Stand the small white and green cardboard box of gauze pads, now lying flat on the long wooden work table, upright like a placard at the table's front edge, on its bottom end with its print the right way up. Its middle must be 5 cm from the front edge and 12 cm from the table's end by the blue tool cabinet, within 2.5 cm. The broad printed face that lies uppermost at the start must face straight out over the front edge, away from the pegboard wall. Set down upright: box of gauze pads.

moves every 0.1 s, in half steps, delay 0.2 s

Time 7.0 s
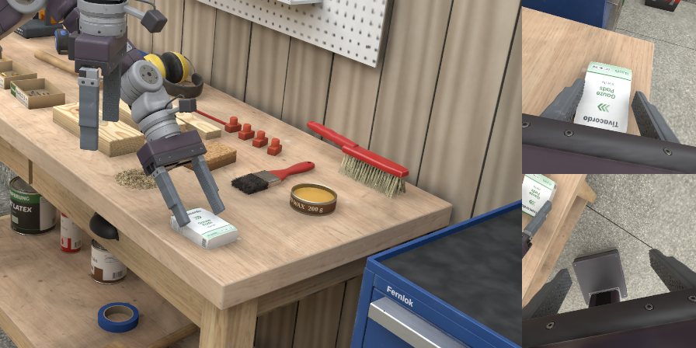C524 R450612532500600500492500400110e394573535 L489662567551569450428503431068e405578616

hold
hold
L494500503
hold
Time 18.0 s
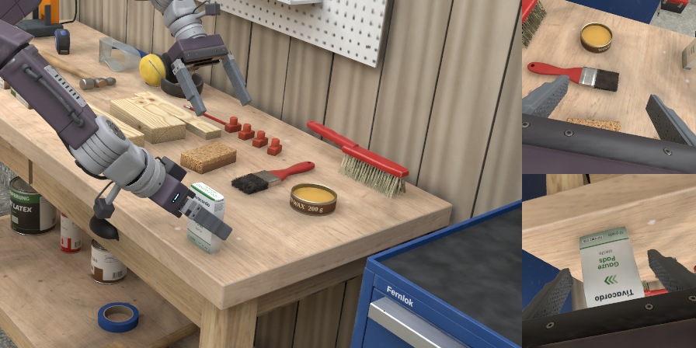C524 R491657558558564550435500576110e399578530 L494635637550570449428502431110e401576648

R491492495
R482482486
R470468476
R457452464
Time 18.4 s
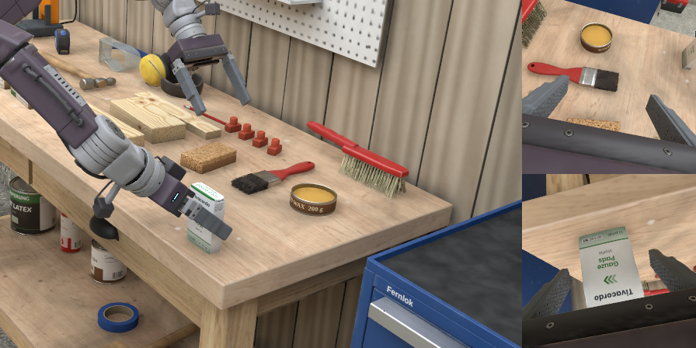C524 R491657558558564550435500576110e398577530 L494634637550570449428502431110e401576648

R450446458
R450446458
R457454464
R464462471
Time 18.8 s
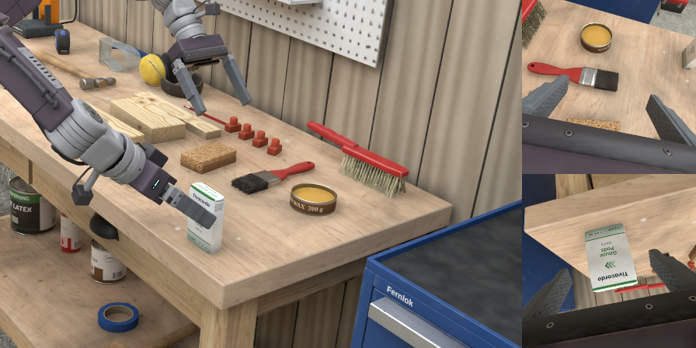C524 R484649552558564550435500576110e390571528 L494634637550570449428502431110e401576648

R471470478
R479478483
R486486490
hold
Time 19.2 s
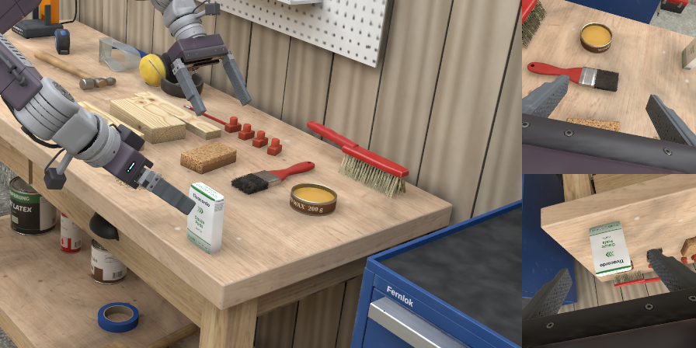C524 R475640544558564550435500576110e381566527 L494634637550570449428502431110e401576648

hold
hold
hold
hold
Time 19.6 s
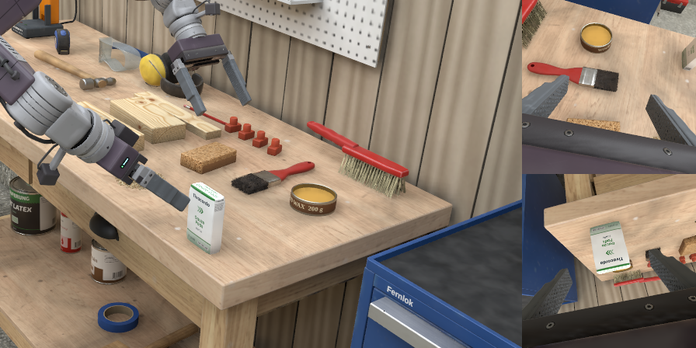C524 R473638543558564550435500576110e380565527 L494634637550570449428502431110e401576648

hold
R498498500
hold
hold
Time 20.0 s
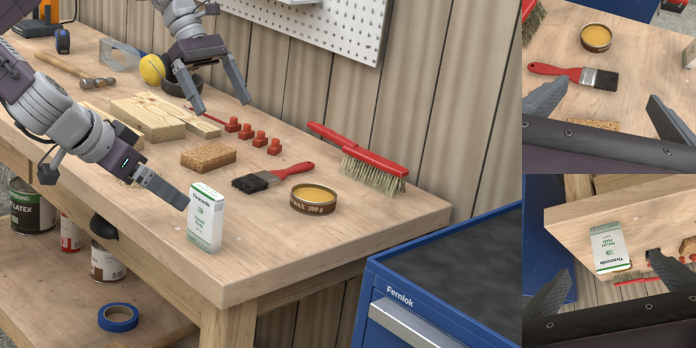C524 R473638543558564550435500576110e380565527 L494634637550570449428502431110e401576648

hold
hold
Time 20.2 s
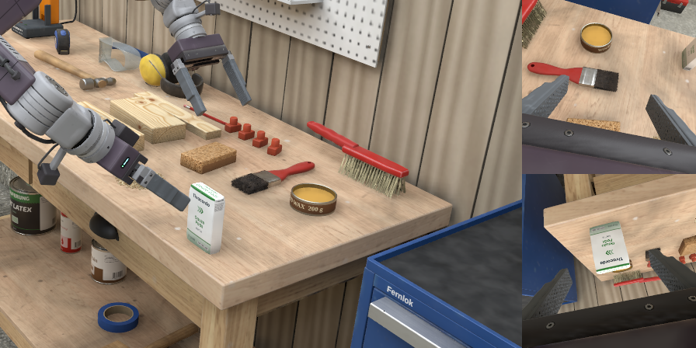C524 R473638543558564550435500576110e380565527 L494634637550570449428502431110e401576648

hold
R498498500
done
